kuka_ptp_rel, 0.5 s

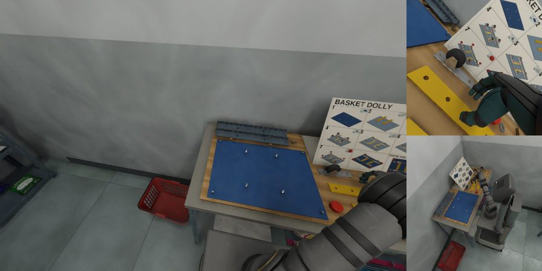R joints 44 39 -21 79 57 56 -89, 419 -395 934, 1 0 -100, 100 0 1, 34, tips 13 16 104, 20 62 105, 5 62 105. Torso joints 521. Base. Head 11 45. Camera 19 174 1496, 69 14 -71, 19 -98 0

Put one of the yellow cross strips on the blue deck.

PTP_REL {A1 1.04, A2 1.97, A3 1.64, A4 2.12, A5 2.15, A6 -2.94, A7 -3.85}
GRIP(33.7)
